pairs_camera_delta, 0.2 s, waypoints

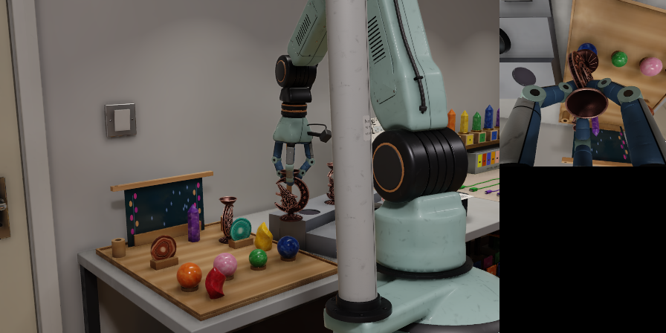R 98 29 1295, -2 97 23, -94 6 -33, 10, tips 0 -12 144, 11 7 145, -11 6 145. Base. Camera 469, -2 -98 -18

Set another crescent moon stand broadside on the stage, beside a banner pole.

position x=+10 y=-7 z=+22 rotation rx=+0.3 ry=-8.8 rz=-1.6 grip=-10 thumb thumb_x=+0 thumb_y=+9 thumb_z=-4 index index_x=-16 index_y=-8 index_z=-9 middle middle_x=+17 middle_y=-6 middle_z=-9 | base forward=+0 left=+0 turn_left=+0.0
